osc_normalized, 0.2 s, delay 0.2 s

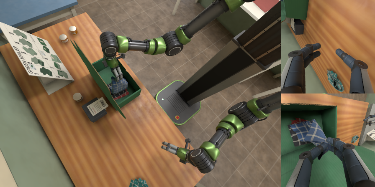R 600 -348 217, 4 58 -81, -3 81 58, 0, tips 0 -8 147, 12 4 148, -12 5 148. L 599 137 133, 32 -59 -74, -35 66 -67, 39, tips 0 29 146, 12 -27 147, -12 -28 147. Base. Camera 765 -52 934, -28 -19 -94, -79 60 12

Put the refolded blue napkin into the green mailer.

[0.005, 0.097, -0.096, -0.041, 0.021, 0.007, 0.99, 0.000, 0.000, 0.000, 0.000, 0.000, 0.000, 0.000, 0.000, 0.000, 0.000, 0.000, 0.000, 0.000, 0.000, 0.000, 0.38, 0.000, 0.000, 0.000, 0.000, 0.000, 0.000, 0.000, 0.000, 0.000, 0.000, 0.000, 0.000]
